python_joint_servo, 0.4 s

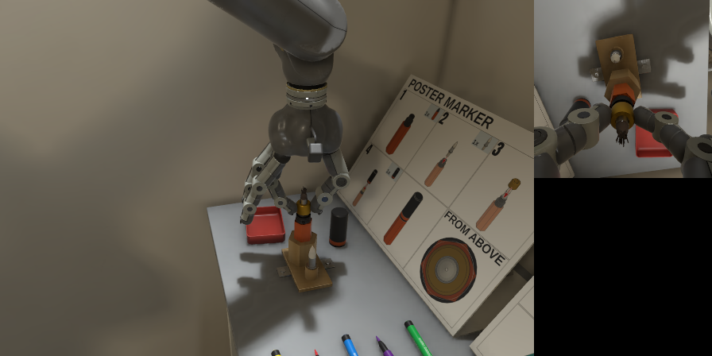R joints 11 47 24 79 -39 68 -162, 706 51 130, 0 0 -100, -94 33 0, 19, tips 0 -23 175, 30 95 176, 0 19 178, -30 94 176. Torso joints 721. Camera 453 -491 519, 29 82 -50, 94 -34 -2
arm.servo_j([0.185, 0.820, 0.413, 1.386, -0.678, 1.184, -2.830])
arm.gripper.move(0.019)
arm.move_thumb(0.000, -0.023, 0.175)
arm.move_index(0.030, 0.095, 0.176)
arm.move_middle(0.000, 0.019, 0.178)
arm.move_ring(-0.030, 0.094, 0.176)
torso.move(0.721)

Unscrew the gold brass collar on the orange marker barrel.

arm.servo_j([0.177, 0.817, 0.404, 1.386, -0.671, 1.183, -2.795])
arm.gripper.move(0.024)
arm.move_thumb(0.000, -0.026, 0.175)
arm.move_index(0.030, 0.094, 0.177)
arm.move_middle(0.000, 0.023, 0.177)
